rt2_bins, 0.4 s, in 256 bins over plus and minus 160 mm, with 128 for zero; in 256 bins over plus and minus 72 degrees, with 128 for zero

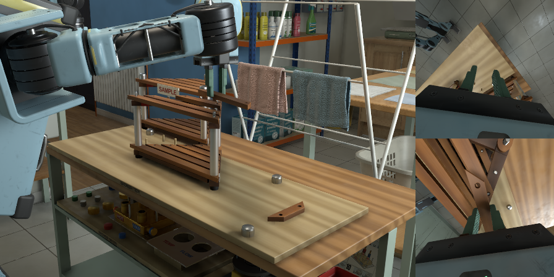R 548 -172 247, -1 -3 -100, 97 -23 -1, 25. L 412 366 271, 0 -1 -100, 80 60 0, 35. Base. Camera -312 -1144 510, 62 73 -29, 76 -65 0

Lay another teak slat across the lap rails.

0 119 209 130 127 128 148 254 128 128 128 128 128 128 173 128 128 128
